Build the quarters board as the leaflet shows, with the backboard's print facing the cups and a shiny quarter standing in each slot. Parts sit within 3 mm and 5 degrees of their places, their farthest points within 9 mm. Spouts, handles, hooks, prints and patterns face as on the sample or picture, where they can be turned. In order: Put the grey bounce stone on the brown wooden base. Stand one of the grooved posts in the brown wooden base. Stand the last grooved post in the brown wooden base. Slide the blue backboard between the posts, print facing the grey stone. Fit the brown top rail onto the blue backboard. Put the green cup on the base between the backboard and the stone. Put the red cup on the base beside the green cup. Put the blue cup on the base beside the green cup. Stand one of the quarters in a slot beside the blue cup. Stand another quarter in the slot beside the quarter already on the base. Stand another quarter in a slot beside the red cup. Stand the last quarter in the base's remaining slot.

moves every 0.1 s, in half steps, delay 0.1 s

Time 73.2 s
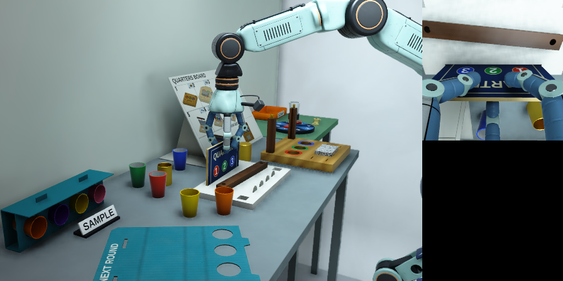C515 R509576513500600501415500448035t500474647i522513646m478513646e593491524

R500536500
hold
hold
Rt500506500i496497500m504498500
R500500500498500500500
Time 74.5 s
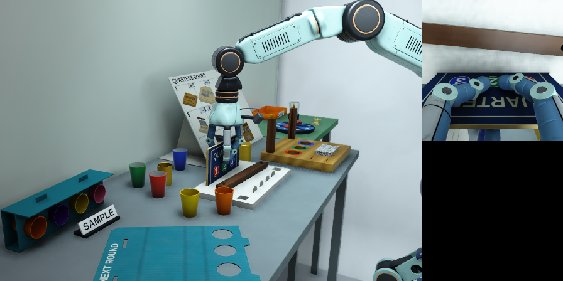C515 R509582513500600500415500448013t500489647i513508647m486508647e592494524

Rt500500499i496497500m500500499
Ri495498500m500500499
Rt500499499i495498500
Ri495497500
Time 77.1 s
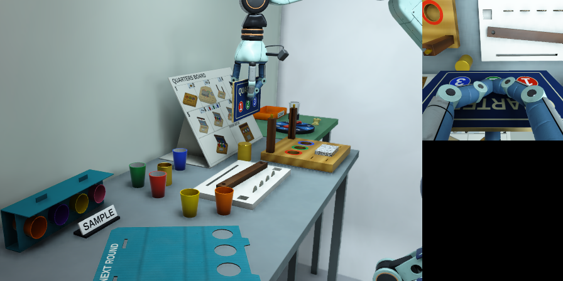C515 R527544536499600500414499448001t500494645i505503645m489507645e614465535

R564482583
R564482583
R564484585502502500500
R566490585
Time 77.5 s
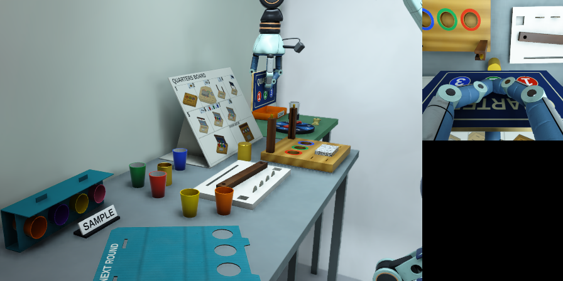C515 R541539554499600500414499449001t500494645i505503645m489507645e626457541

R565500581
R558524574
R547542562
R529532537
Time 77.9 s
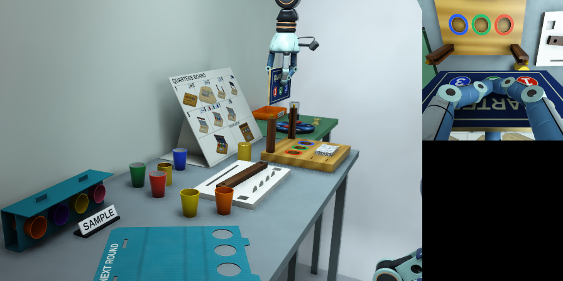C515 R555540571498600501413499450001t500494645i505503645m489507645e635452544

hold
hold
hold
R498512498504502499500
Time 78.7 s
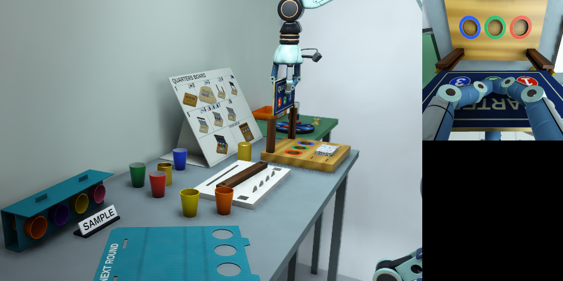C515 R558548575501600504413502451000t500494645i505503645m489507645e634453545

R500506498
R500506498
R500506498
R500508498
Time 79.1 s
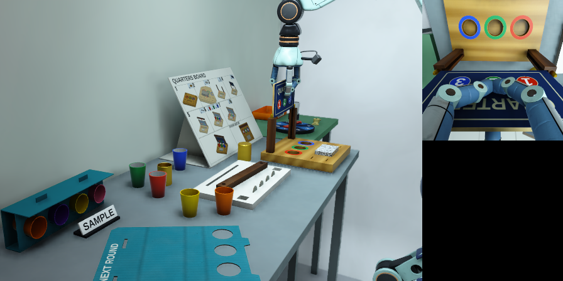C515 R558549575501600504413503451001t500494645i505503645m489507645e634453545

R500510500
R502512502495500503500
R501512504493500505500
R501508504
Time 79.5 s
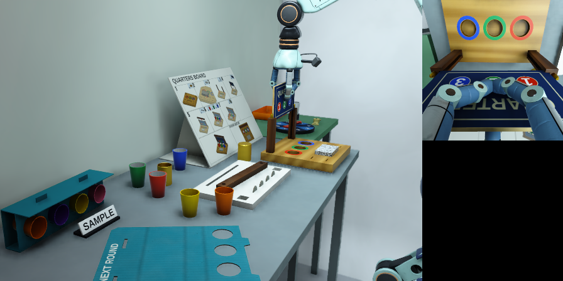C515 R559552575500600503413502451000t500494645i505503645m489507645e633453546

hold
hold
hold
R500520498
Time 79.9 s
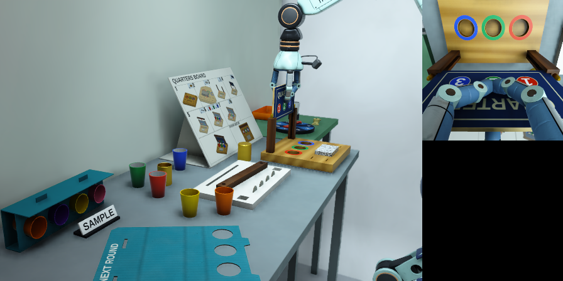C515 R559553576499600501413500451001t500494645i505503645m489507645e633453546

R500540498
R500550500
R500548500
R502550498
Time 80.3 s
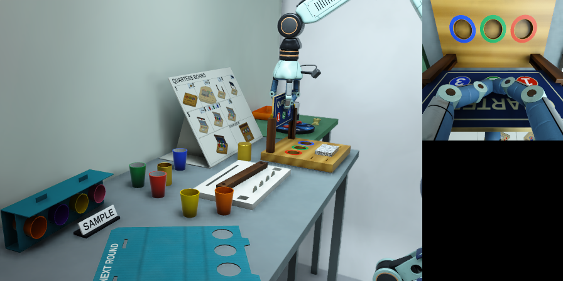C515 R559561576499600501413500451000t500494645i505503645m489506645e631455547

R500548500
R500548500
R500544500
R500534500
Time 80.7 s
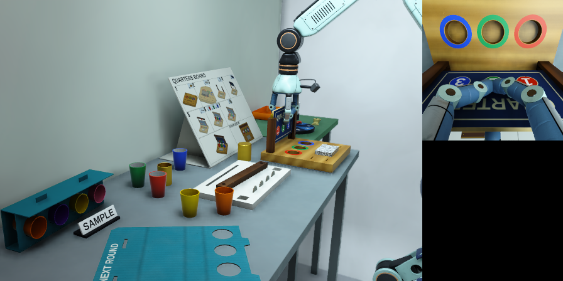C515 R559572575499600501413500451000t500494645i505503645m489506645e626458549

R500524500
hold
hold
hold
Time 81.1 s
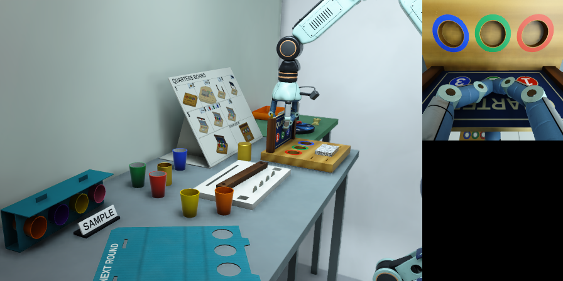C515 R559576575499600501413500451000t500494645i505503645m489506645e624460550

R502500500t500510494i487493491m514492492
Rt500501500i499500500m501500500
R500500500t500498500i502501500m498501500
Rt500496500i503502500m497502500
Rt500489500i511506500m492505500
Rt500487501i512507501m489506500
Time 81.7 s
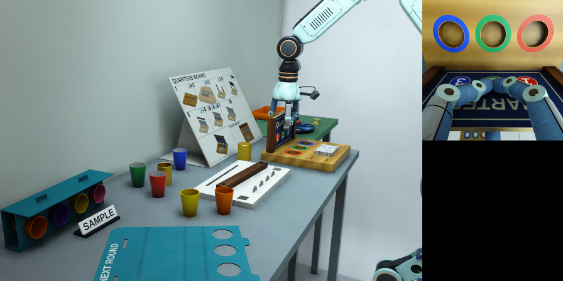C515 R559576575499600501413500451006t500491646i507504646m486508646e624460550

Rt500489501i511507501m492504500
Rm499501501
hold
Rt500499500m502499500
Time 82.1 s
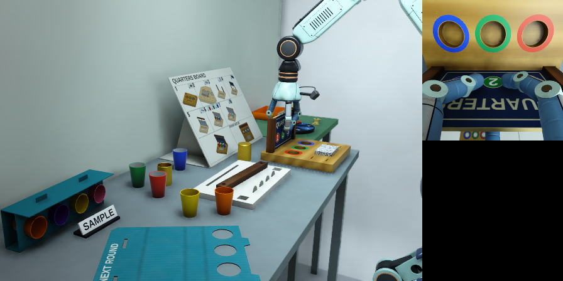C515 R559576575499600501413500451030t500478646i519511646m478513646e624460550

hold
hold
R500500498
hold
hold
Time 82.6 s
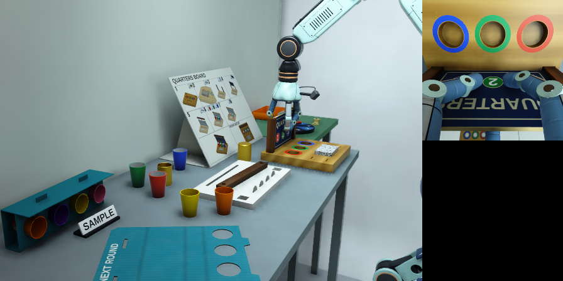C515 R559576575499600501413500451030t500477646i520512647m480512646e624460550

hold
R502478500
R502436500
R500406500
R500398500
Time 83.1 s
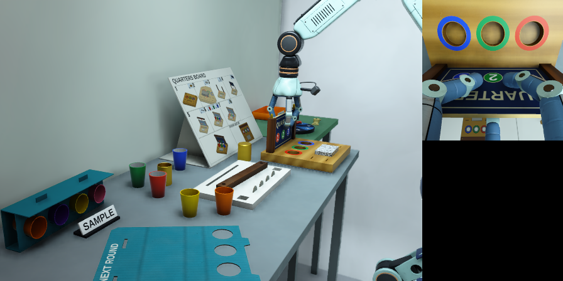C515 R559570575499600501413500451030t500477646i520512647m480512646e627458549

R500400500
R498400502
R500422500
R500462500
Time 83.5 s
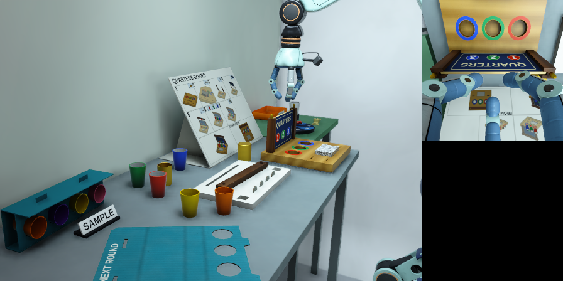C515 R559548575499600502413499451030t500477646i520512647m480512646e635452545

hold
hold
hold
R482504469500510500500t500487500i511506500m490506500
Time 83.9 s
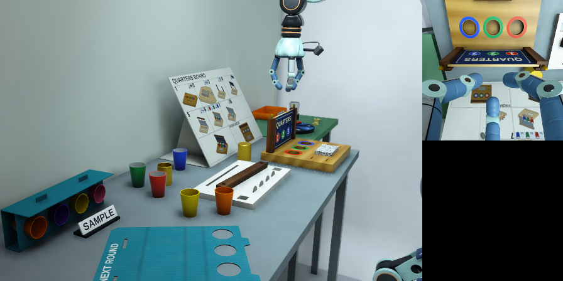C515 R559543575499600501413500451030t500477646i520512647m480512646e637451545

R465510438500522500500t500484500i514508500m486508500
R457520425500530500500
R459528425498534500500t500493500
R460532429498534500500
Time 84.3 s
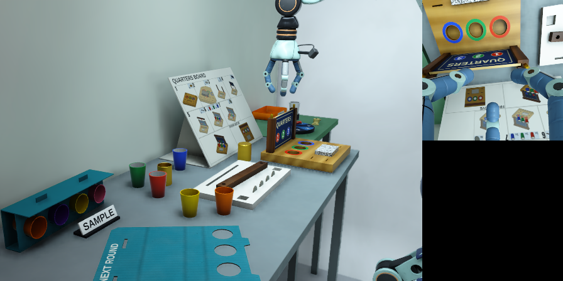C515 R553545565499600502407500463056t500463647i531518647m469518646e633453543

R460534429498534500500
R460532427500536500500
R460530427500536502500
R460532427498534502500
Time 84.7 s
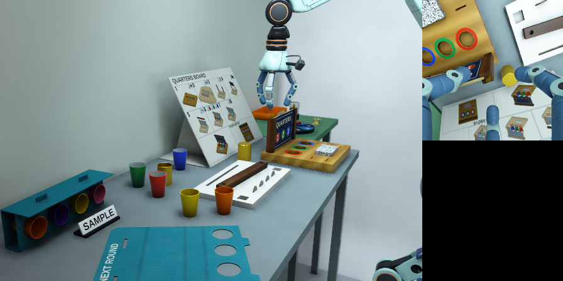C515 R544552549500600501401500489062t500461647i534520647m466520646e625457539

R460532429498534502500
R458532429500536500500
R460532427500536500500
R460532427498534502500
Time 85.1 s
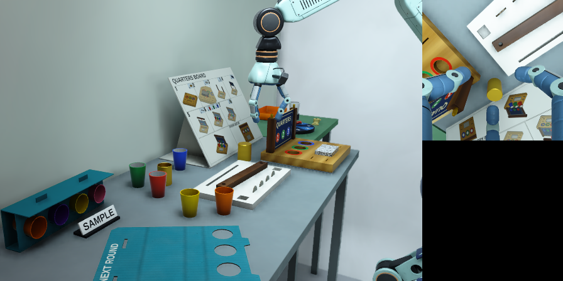C515 R535559533500600501401500516062t500461647i534520647m466520646e616463534

R460532427498534502500
R460532429498536502500
R460534429500534502500
R462542430500528502500
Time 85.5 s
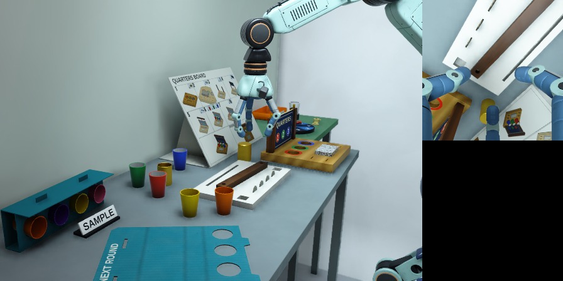C515 R526566518500600500409500541062t500461647i534520647m466520646e607472528

R465544438500520502500
R477530462498512500500
R494510487
hold
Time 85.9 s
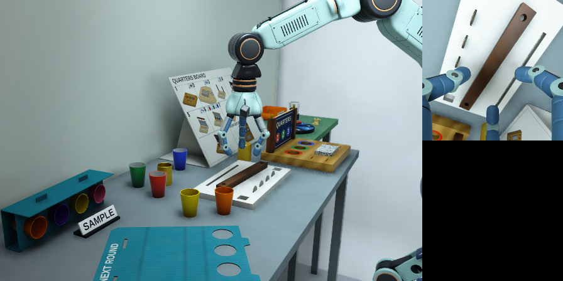C515 R519574505500600500416500555062t500461647i534520647m466520646e599481521

R502498502500500502500
hold
hold
R501530508
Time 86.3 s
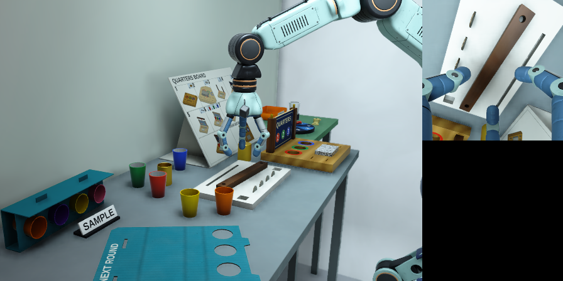C515 R519574505500600500417500555062t500461647i534520647m466520646e600481522

R502558516
R502568516
R501560508500502500500
R502548502
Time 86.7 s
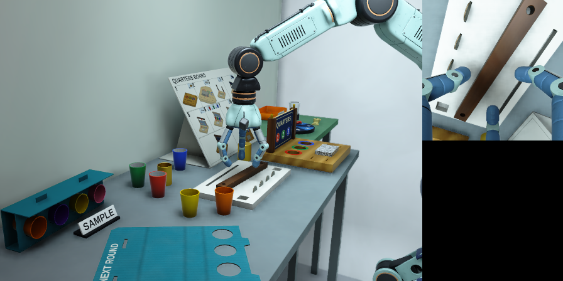C515 R520584508500600500417500555062t500461647i534520647m466520646e597484522

R500532500
R500516500
R500506500
hold
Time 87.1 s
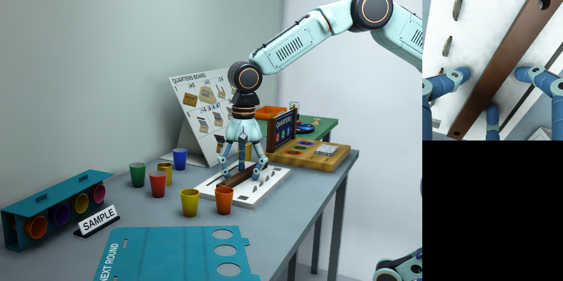C515 R520591508500600500417500556062t500461647i534519646m466520646e595487522

Rt500506500i495497500m505497500
Rt500512500i490494500m510494500
Rt500512500i490494500
Rt500505500i490495500m509494500
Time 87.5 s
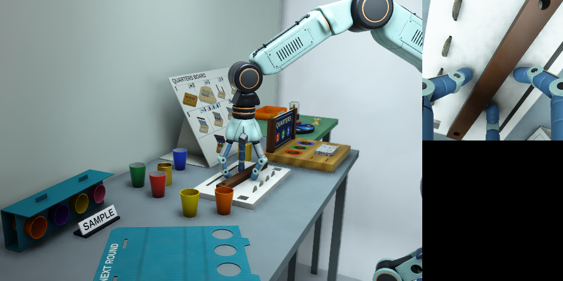C515 R520591508500600500417500556054t500466647i531518646m469518646e595487522

Rt500505500i496498500m504498500
Ri497498500m504498500
Rt500505499i497498499m503498499
Rt500507497i493496497m507496497
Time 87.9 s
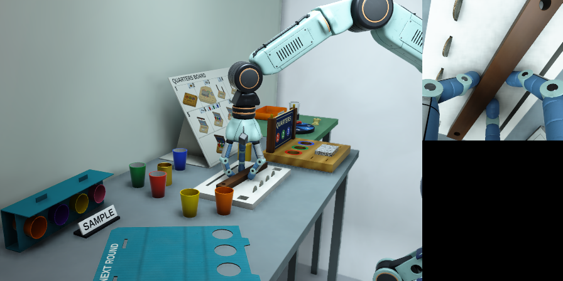C515 R520591508500600500417500556037t500474647i523513646m478513646e595487522

Ri493496497
Rt500507498i494496498m505496498
Ri497496499
Rm502496499
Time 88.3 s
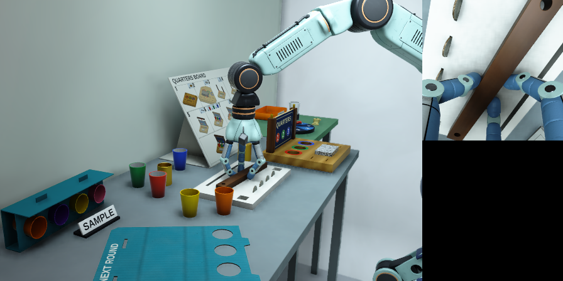C515 R520591508500600500417500556030t500476646i518513645m482513645e595488522

Ri499495499
R500492500t500506498i500495499m501495499
R500454500t500505498m500496499
R500410502500498500500i500496500m499496500
R503390507i501497500
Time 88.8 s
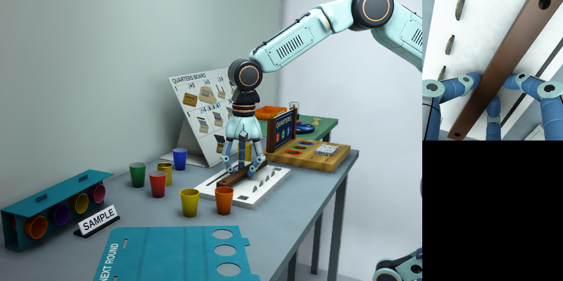C515 R520587508500600500417500556030t500475647i518512645m482512645e597485522

R506388513500498498500i501496500
R512396528500498498500
R519406545500498498500m499496500
R528424567498498498500
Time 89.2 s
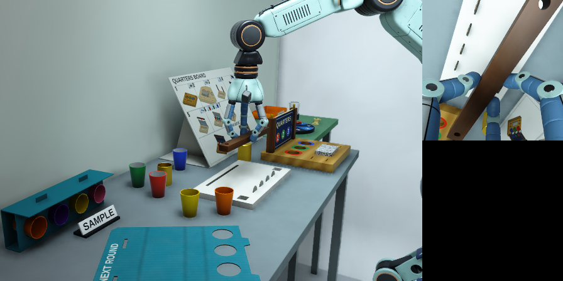C515 R521564511500600500416500555031t500475647i519512646m481512645e603476525

R536444582498498498500
R540466595500498498500t500505498i502497500m498497500
R544484600
R545496602500498498500
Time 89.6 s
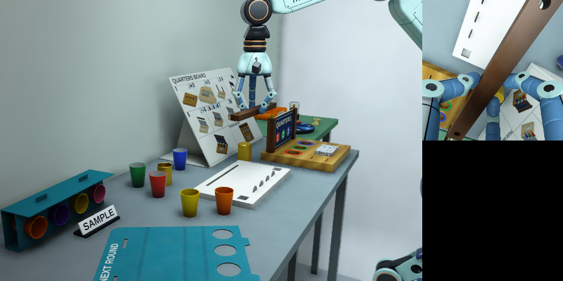C515 R529551528501600499415501553031t500475647i519511646m481512646e612466533

R543502602
R543504604500496498500t500507498i500496499m500496499
R545504602t500508498
R545506602i499496499m501496499
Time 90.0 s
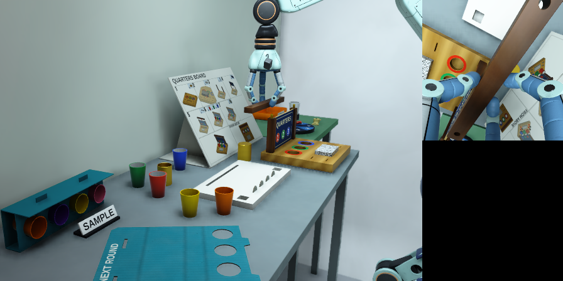C515 R538551550502600499414502552031t500475646i519512646m481512646e620461541

R543506602500498498500t500507497i500496499m500496499
R542514597t500506498m499496500
R537522589t500505498i501497500m499497500
R524516554
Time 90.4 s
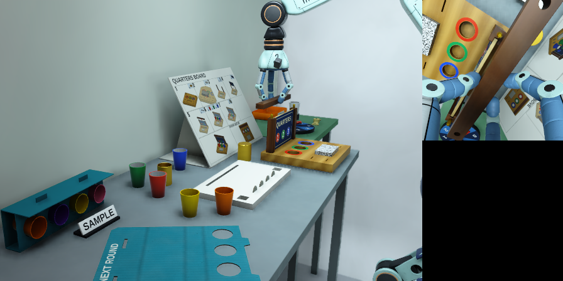C515 R548553572502600498414503550031t500475647i519511645m481512645e624459548

hold
R500500500
hold
R502500498i501498500m499498500
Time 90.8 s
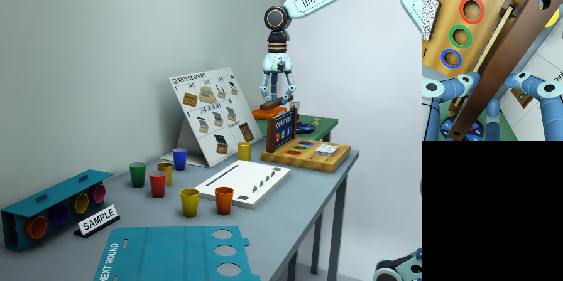C515 R552555579503600499414503550032t500475647i520512646m480512646e625459550

R511500494
R520502487
R520506487500502500500
R513512492
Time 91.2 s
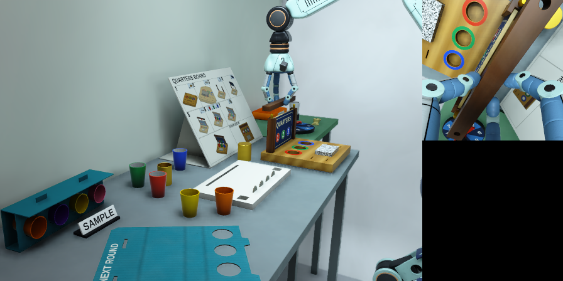C515 R554555578502600499414503551032t500475647i520512646m480512646e627458549

R507512497
R502510500
R500508500t500504499
R500510500
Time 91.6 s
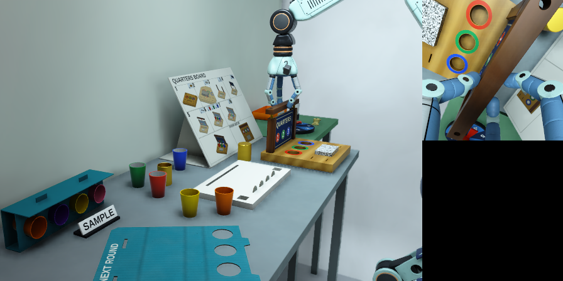C515 R556557577503600499414503551032t500475647i520512646m480512646e627457549

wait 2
Ri502498500m498498500
hold
R500498500i502499500m498499500
R500484500i501498500m499498500
